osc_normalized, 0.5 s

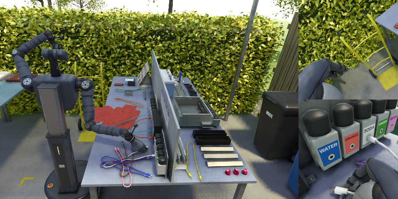R -221 -712 22, 38 -50 -78, -82 -57 -3, 1, tips 15 35 124, 16 57 126, 7 44 67, -10 40 59, -21 40 53. L 530 142 589, 0 0 -100, -100 0 0, 96, tips 15 12 123, 21 -106 124, 4 -106 125, -13 -107 122, -28 -104 102. Base. Camera -1448 -628 1081, 89 -7 -45, -6 -100 4

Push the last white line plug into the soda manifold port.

[0.270, 0.074, 0.290, -0.215, -0.153, 0.334, 1.00, -0.013, -0.104, 0.068, -0.023, 0.102, 0.072, 0.001, 0.007, -0.017, 0.002, 0.011, -0.011, -0.006, 0.012, -0.015, 0.000, 0.000, 0.000, 0.000, 0.000, 0.000, -1.00, 0.000, 0.000, 0.000, 0.000, 0.000, 0.000, 0.000, 0.000, 0.000, 0.000, 0.000, 0.000, 0.000, 0.000, 0.000, 0.000, 0.000, 0.000]
